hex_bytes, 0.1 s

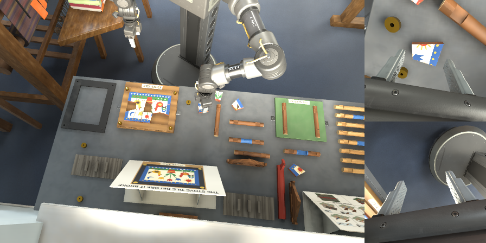R -238 1057 859, 0 100 0, 21 0 98, 71. L 113 1130 519, 0 100 0, 20 0 -98, 70. Base. Camera 1179, 1 94 35, 100 -1 0

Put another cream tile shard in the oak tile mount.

8008008008008008005B17F780784B8008008005DE800800800
